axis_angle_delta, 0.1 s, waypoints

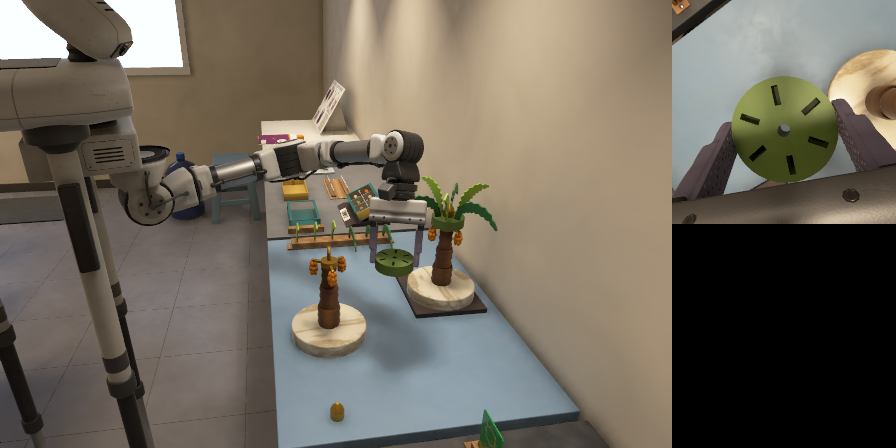R 667 -389 220, -22 -31 -93, -80 60 -1, 76. Base. Camera 204 -1087 674, 39 82 -41, 90 -43 0

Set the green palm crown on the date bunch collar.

position: -3.2 7.2 2.9; rotation: 0.01 0.01 -1.00 28.6; gripper: 6.6
base: 0.0 0.0 0.0
